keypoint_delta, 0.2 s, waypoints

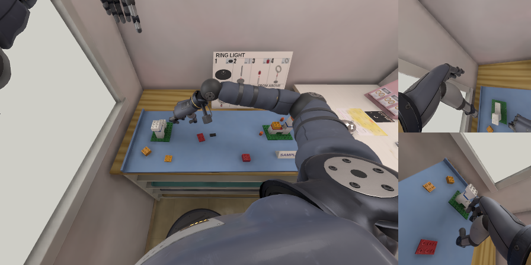R -69 466 403, -3 98 19, -100 -2 -5, 27, tips 16 18 106, 17 76 108, 6 43 74, -10 41 66, -22 40 59. L -198 118 493, 0 100 0, 56 0 -83, 96, tips 15 12 123, 21 -106 124, 4 -106 125, -13 -107 122, -28 -104 102. Head -24 53. Camera 1429, 0 80 60, 100 0 0

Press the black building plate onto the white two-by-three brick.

R550518509493503486502503483t500500500i500500500m500500500r500499500l500500500 L500500500
